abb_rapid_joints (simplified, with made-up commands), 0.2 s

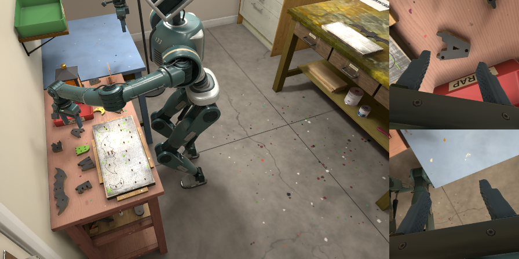R joints 19 127 -17 128 -58 74 -158, 285 -389 228, 0 0 -100, -1 -100 0, 70. L joints 93 30 -106 71 -82 77 -81, 568 191 69, 0 -1 -100, 86 -51 1, 67. Torso joints 316. Base. Camera 190 1178 1027, -14 -65 -74, -98 20 1
T_ROB_R: MoveAbsJ [19.3,126.7,-17.0,127.9,-58.3,74.3,-158.2], v10, fine, tool0;
T_ROB_R: g_MoveTo 70.4;
T_ROB_L: MoveAbsJ [93.2,29.6,-106.0,70.6,-82.2,76.9,-80.8], v10, fine, tool0;
T_ROB_L: g_MoveTo 66.6;
Set_torso [315.5];
Set_base [0.0,0.0,0.0];

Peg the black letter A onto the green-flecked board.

T_ROB_L: MoveAbsJ [91.0,29.0,-106.6,69.2,-83.1,74.9,-77.4], v150, fine, tool0;
Set_base [0.0,-0.1,0.0];
